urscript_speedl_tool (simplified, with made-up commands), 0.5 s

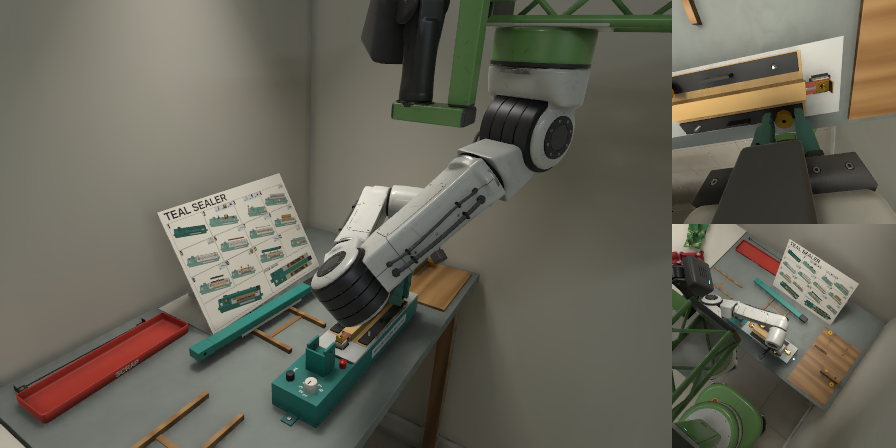R 165 530 885, 0 100 -1, 54 0 84, 30. Base. Camera 617, 1 37 93, 100 -3 0

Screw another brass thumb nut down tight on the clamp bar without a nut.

speedl(in_tool([0.000, 0.000, 0.000, 0.00, -0.01, -1.97]), a=5)
rq_move(173)
set_base([0.000, 0.000, 0.000])
